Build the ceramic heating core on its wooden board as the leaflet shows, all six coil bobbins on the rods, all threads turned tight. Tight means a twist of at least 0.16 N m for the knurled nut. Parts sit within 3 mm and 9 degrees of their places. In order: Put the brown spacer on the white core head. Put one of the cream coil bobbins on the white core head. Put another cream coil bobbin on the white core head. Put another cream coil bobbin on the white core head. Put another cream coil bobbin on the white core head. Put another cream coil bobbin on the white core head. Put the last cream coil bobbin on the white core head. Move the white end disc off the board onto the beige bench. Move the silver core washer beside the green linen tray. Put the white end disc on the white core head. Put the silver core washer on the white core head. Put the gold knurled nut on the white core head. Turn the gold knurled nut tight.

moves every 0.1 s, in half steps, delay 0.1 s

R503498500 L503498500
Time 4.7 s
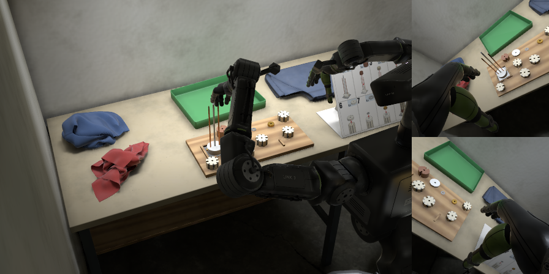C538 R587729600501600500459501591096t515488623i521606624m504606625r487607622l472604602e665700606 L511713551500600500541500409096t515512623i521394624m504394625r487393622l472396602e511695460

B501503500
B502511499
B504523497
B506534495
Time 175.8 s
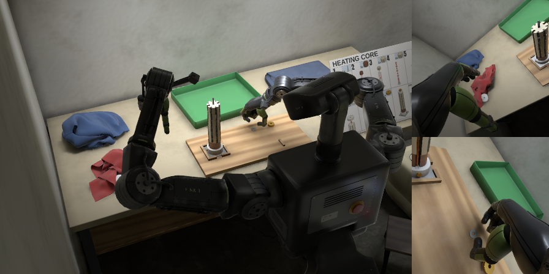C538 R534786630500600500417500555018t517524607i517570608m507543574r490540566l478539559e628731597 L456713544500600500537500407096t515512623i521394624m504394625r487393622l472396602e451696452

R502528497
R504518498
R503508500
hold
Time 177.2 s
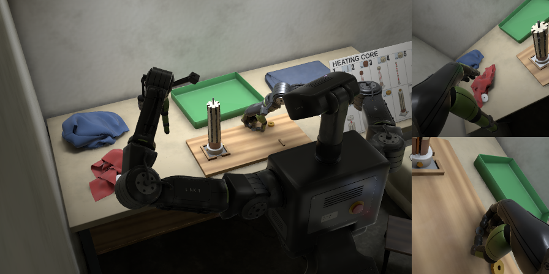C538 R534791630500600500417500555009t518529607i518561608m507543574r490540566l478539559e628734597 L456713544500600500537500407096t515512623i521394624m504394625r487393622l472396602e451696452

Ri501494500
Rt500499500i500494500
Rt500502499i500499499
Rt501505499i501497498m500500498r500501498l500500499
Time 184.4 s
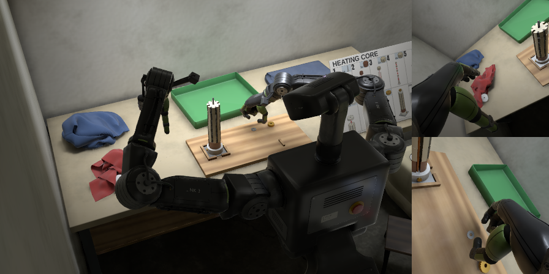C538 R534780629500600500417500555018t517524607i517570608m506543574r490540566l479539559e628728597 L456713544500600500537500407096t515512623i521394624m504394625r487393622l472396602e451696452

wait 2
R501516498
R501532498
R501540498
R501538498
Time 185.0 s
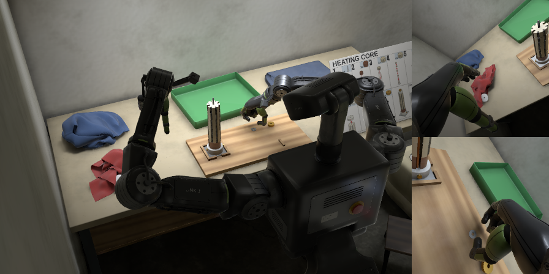C538 R534785629500600500417500555018t517524607i517570608m506543574r490540566l479539559e628731597 L456713544500600500537500407096t515512623i521394624m504394625r487393622l472396602e451696452

R504530498
R504518498
R501508498
hold
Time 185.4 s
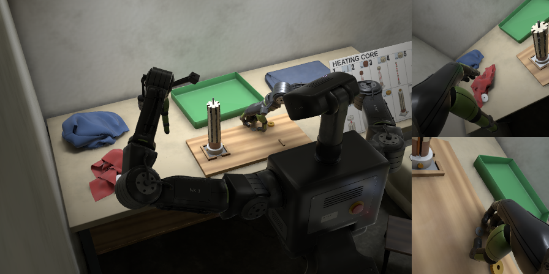C538 R534791629500600500417500555018t517524607i517570608m506543574r490540566l479539559e628734597 L456713544500600500537500407096t515512623i521394624m504394625r487393622l472396602e451696452

hold
hold
Rt500505500i500495500
hold
Ri500495500
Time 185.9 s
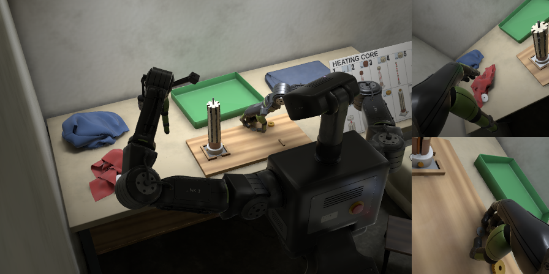C538 R534791629500600500417500555013t517527607i517567608m506543574r490540566l479539559e628734597 L456713544500600500537500407096t515512623i521394624m504394625r487393622l472396602e451696452

Ri500495500
Rt500501500i500495500
Rt500497500i501495500
Ri501495500
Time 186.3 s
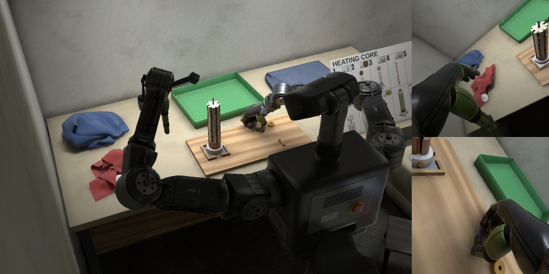C538 R534791629500600500417500555009t517529607i518562608m506543574r490540566l479539559e628734597 L456713544500600500537500407096t515512623i521394624m504394625r487393622l472396602e451696452

Ri501495500
Ri501495500
Ri500495500
Ri500495500
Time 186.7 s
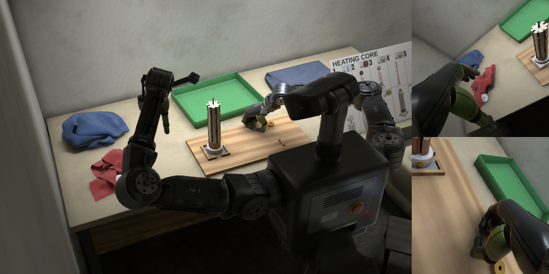C538 R534791629500600500417500555009t517526607i519556608m506543574r490540566l479539559e628734597 L456713544500600500537500407096t515512623i521394624m504394625r487393622l472396602e451696452

Rt500501500i500497500
Rt500504499i500498499m500500499r500500499
Rt501506498i501497497m500500497r500500497l500500497
Rl501500497
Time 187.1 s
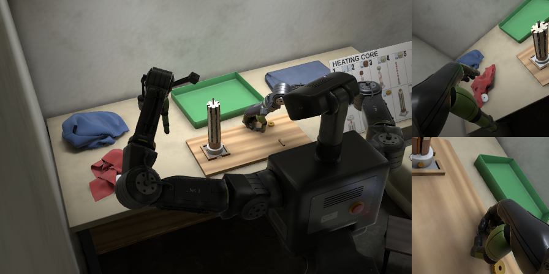C538 R534791629500600500417500555005t517528606i519553608m506543574r490540566l479539559e628734597 L456713544500600500537500407096t515512623i521394624m504394625r487393622l472396602e451696452

Rt501504499i501497499m500500497r500500497
Rt500504501i500500502m500500503r500500502l500500502
Rt499504501l500500503
Rt499504501
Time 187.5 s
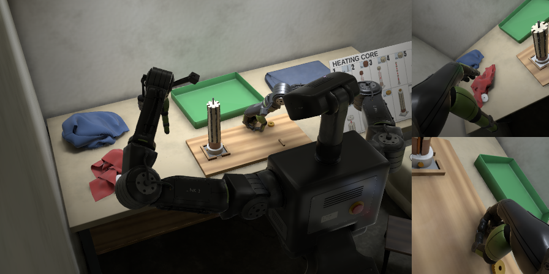C538 R534791629500600500417500555000t518534606i520551607m506543572r490540564l479539558e628734597 L456713544500600500537500407096t515512623i521394624m504394625r487393622l472396602e451696452

Rt500505500
Rt500505500
Rt500505500
Rt500505500
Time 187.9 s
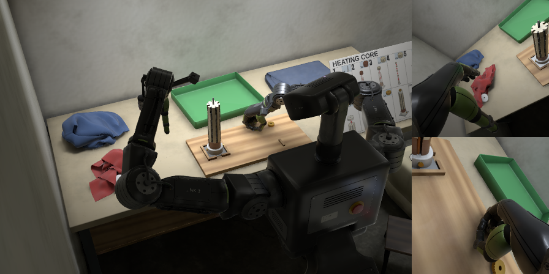C538 R534791629500600500417500555000t518539606i520552608m506543574r490540566l479539559e628734597 L456713544500600500537500407096t515512623i521394624m504394625r487393622l472396602e451696452

Rt500501499i500498499
Rt500501498i500496498m500500497r500501498l500500498
R503490500t500500499i500498499m500500498r500500498
R503478500t500494500i499507500m500500499r500500499l500500499
R503468500t500489500i498516500m500500501r500500501l500500501
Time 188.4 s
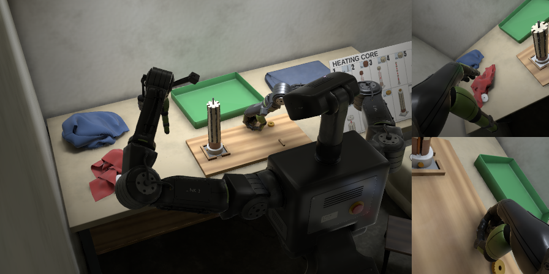C538 R534791629500600500417500555000t517539606i519551608m506543572r490541564l479539558e628734597 L456713544500600500537500407096t515512623i521394624m504394625r487393622l472396602e451696452

R504464498t500486501i498516500m500500502r500500502l500500502e502478501
R504462498i498513500e500476500
R503464500t500493501e497480500
R503474500t500497500
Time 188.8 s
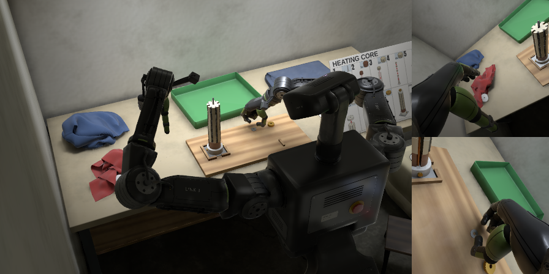C538 R534784629500600500417500555014t517526607i517567608m506543574r490540566l478539559e628729597 L456713543500600500537500407096t515512623i521394624m504394625r487393622l472396602e451695452

Rt500499499
hold
hold
hold
hold
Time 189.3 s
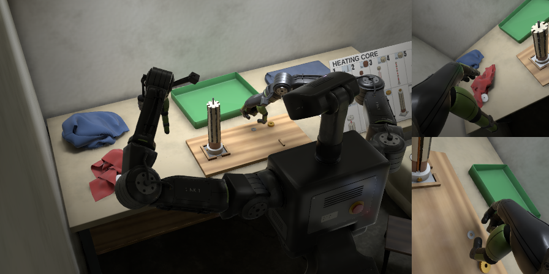C538 R534781629500600500417500555018t517524606i517570608m506543574r490540566l478539560e628728597 L456713544500600500537500407096t515512623i521394624m504394625r487393622l472396602e451696452

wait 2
R503516500
R503532500
R503540500
R502534501
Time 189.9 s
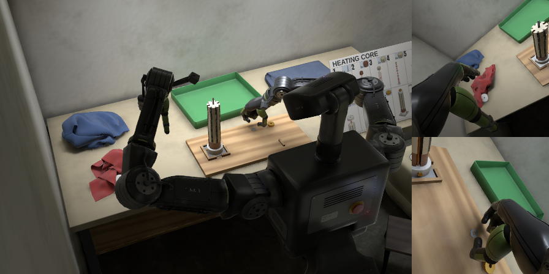C538 R534786629500600500417500555018t517524606i517570608m506543574r490540566l478539560e628731597 L456713544500600500537500407096t515512623i521394624m504394625r487393622l472396602e451696452

R503528500
R501516498
R501508498
hold
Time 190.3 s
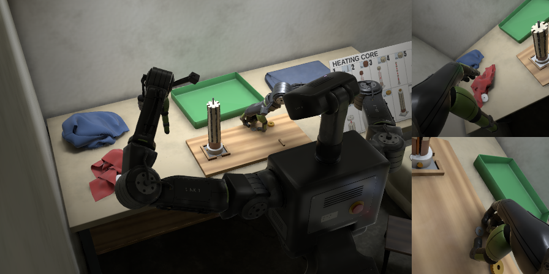C538 R534791629500600500417500555018t517524606i517570608m506543574r490540566l478539560e628733597 L456713544500600500537500407096t515512623i521394624m504394625r487393622l472396602e451696452

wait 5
R501496498
hold
hold
hold
Rt501505500i501495500
hold
Rt500504500i500495500
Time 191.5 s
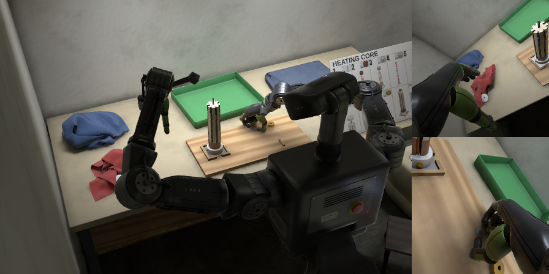C538 R534791629500600500417500555017t517525606i517570608m506543574r490540566l478539560e628733597 L456713544500600500537500407096t515512623i521394624m504394625r487393622l472396602e451696452

Rt500502500i501495500
Ri501495500
Rt500497500i501495500
Rt499496500i500495500
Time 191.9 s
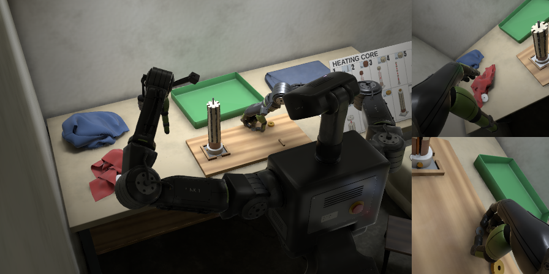C538 R534791629500600500417500555009t518529606i518562608m506543574r490540566l478539560e628733597 L456713544500600500537500407096t515512623i521394624m504394625r487393622l472396602e451696452

Ri500495500
Ri500495500
Ri501495500
Ri501495500
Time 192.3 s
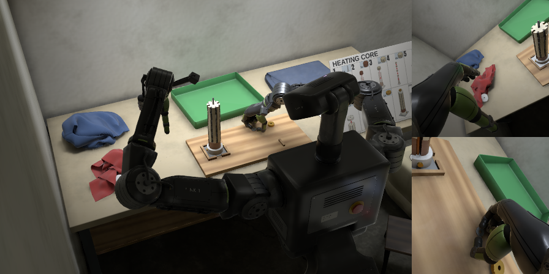C538 R534791629500600500417500555010t517525606i518556608m506543574r490540566l478539560e628733597 L456713544500600500537500407096t515512623i521394624m504394625r487393622l472396602e451696452

Rt500501500i500499499
Rt500504499i500497498m500500498r500500498l501500498
Rt501505500i500498500m500501500r499500500l501500500
Rt501505500
